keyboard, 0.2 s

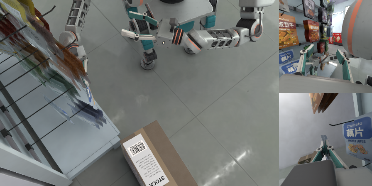R -236 1138 508, 35 -18 -92, -93 5 -37, 1. L -46 969 684, -96 -5 27, 26 19 95, 90. Camera 1798, -1 93 38, 100 1 0

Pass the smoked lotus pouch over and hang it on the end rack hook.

-
